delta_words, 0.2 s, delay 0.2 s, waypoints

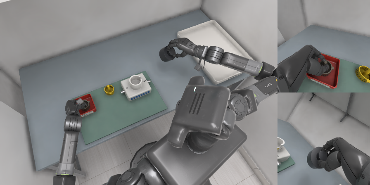R 178 745 662, -49 80 34, -65 -60 46, 30, tips 15 25 124, 22 71 125, 4 70 125, -12 66 122, -28 68 109. L -319 902 431, 31 77 56, 88 0 -48, 1, tips 17 -36 124, 16 -58 125, 7 -45 63, -10 -43 56, -22 -42 51. Base. Camera 1825, 0 88 48, 100 0 0

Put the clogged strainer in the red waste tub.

R right 0 tipaway 0 close 15t505539483i498476492m500485495r500499500l500500500 L left 2 up 6 near 2 cw 1 open 4t501503500i500496500m500501501r500501500l501500500 B500500500
